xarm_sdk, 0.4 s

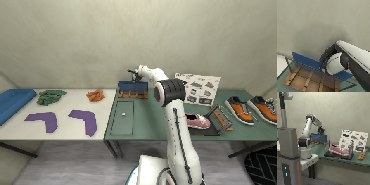R 823 357 170, 7 35 -93, 99 8 11, 12, tips 21 50 177, 34 83 178, 9 83 178, -14 57 94, -31 55 85. Base. Camera 25 171 763, 72 12 -68, 16 -99 0
arm.set_servo_cartesian([822.8, 357.3, 169.7, 173.6, -20.0, 97.1])
arm.set_gripper_position(74)
arm.move_thumb(21.2, 50.2, 177.1)
arm.move_index(33.6, 83.2, 178.3)
arm.move_middle(8.8, 83.4, 178.0)
arm.move_ring(-13.6, 56.9, 93.7)
arm.move_little(-30.5, 55.2, 84.9)
base.move(0.0, 0.0, 0.0)

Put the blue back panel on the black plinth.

arm.set_servo_cartesian([823.5, 356.9, 162.5, 173.5, -20.0, 97.0])
arm.move_thumb(21.2, 50.0, 177.1)
arm.move_index(33.2, 83.0, 178.0)
arm.move_middle(8.7, 83.6, 178.2)
arm.move_ring(-13.7, 57.0, 93.8)
arm.move_little(-30.1, 55.8, 84.5)
base.move(0.1, 0.0, 0.0)
